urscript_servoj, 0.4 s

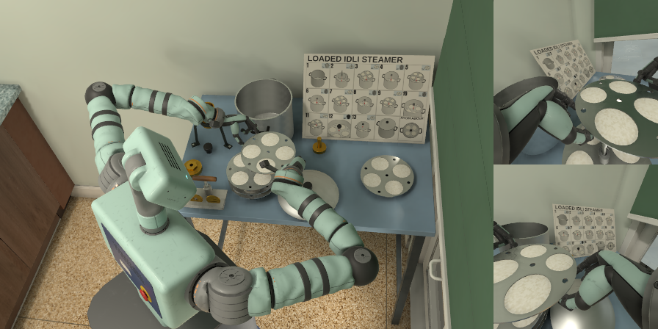R joints 77 45 -68 118 57 -70 131, 480 42 179, 1 62 -78, 100 0 2, 29, tips 12 11 104, 13 68 106, 5 37 62. L joints 60 90 -62 125 72 -32 90, 477 208 180, 4 -61 -79, -100 -3 -2, 28, tips 13 -11 105, 13 -67 105, 6 -37 62. Torso joints 248. Base. Camera -117 -696 1412, 33 53 -78, 76 -64 -12
servoj([1.3397, 0.7795, -1.1892, 2.0593, 0.9888, -1.2276, 2.2934]) # right
rq_move(164) # right
set_thumb([0.012, 0.011, 0.104]) # right
set_index([0.013, 0.068, 0.106]) # right
set_middle([0.005, 0.037, 0.062]) # right
servoj([1.0543, 1.5765, -1.0906, 2.1903, 1.2583, -0.5515, 1.5674]) # left
rq_move(165) # left
set_thumb([0.013, -0.011, 0.105]) # left
set_index([0.013, -0.067, 0.105]) # left
set_middle([0.006, -0.037, 0.062]) # left
set_torso([0.248])
set_base([0.000, 0.000, 0.0000])

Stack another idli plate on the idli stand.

servoj([1.3399, 0.7789, -1.1895, 2.0570, 0.9893, -1.2253, 2.2906]) # right
rq_move(165) # right
set_thumb([0.013, 0.011, 0.104]) # right
set_index([0.014, 0.067, 0.105]) # right
set_middle([0.005, 0.037, 0.063]) # right
servoj([1.0552, 1.5740, -1.0909, 2.1886, 1.2586, -0.5536, 1.5685]) # left
rq_move(169) # left
set_thumb([0.014, -0.012, 0.105]) # left
set_base([-0.014, 0.010, 0.0392])
